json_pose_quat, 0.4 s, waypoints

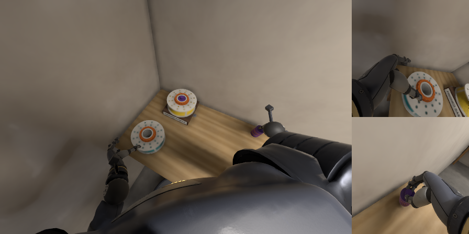R 239 -621 92, 39 -12 -91, -30 -95 0, 15, tips 15 33 123, 24 64 125, 6 64 124, -10 40 64, -21 39 57. L 377 127 173, 65 -53 -54, -60 -80 7, 96, tips 15 12 123, 24 -106 124, 6 -106 125, -10 -40 66, -21 -39 59. Base. Head -20 57. Camera 115 -24 715, 51 -19 -84, -34 -94 0
{"right": {"position": [0.239, -0.621, 0.092], "rotation": [0.033, 0.967, -0.148, 0.206], "gripper": 0.015, "thumb": [0.015, 0.033, 0.123], "index": [0.024, 0.064, 0.125], "middle": [0.006, 0.064, 0.124], "ring": [-0.010, 0.040, 0.064], "little": [-0.021, 0.039, 0.057]}, "left": {"position": [0.377, 0.127, 0.173], "rotation": [0.178, 0.839, -0.262, 0.443], "gripper": 0.096, "thumb": [0.015, 0.012, 0.123], "index": [0.024, -0.106, 0.124], "middle": [0.006, -0.106, 0.125], "ring": [-0.010, -0.040, 0.066], "little": [-0.021, -0.039, 0.059]}, "base": [0.000, 0.000, 0.000], "head": [-0.351, 1.002]}

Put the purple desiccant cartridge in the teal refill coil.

{"right": {"position": [0.240, -0.620, 0.106], "rotation": [0.034, 0.967, -0.145, 0.206], "gripper": 0.000, "thumb": [0.016, 0.046, 0.119], "index": [0.023, 0.057, 0.123], "middle": [0.005, 0.057, 0.122], "ring": [-0.010, 0.040, 0.059], "little": [-0.020, 0.039, 0.054]}, "left": {"position": [0.378, 0.127, 0.173], "index": [0.024, -0.105, 0.124]}, "base": [0.000, 0.000, 0.001]}
